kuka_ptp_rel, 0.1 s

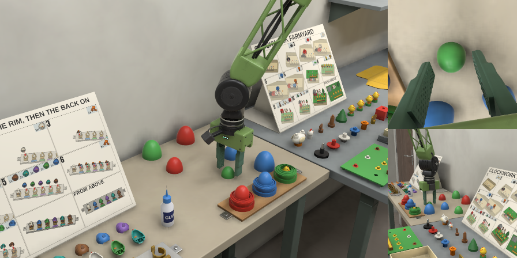R joints -1 38 116 0 26 -62, 769 13 16, 0 0 -100, 89 -46 0, 50. Torso joints 555. Base. Camera 636 1064 699, 19 -86 -47, -97 -22 1

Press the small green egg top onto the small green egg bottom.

PTP_REL {A1 0.01, A2 0.23, A3 0.07, A4 0.00, A5 -0.30, A6 -0.01}
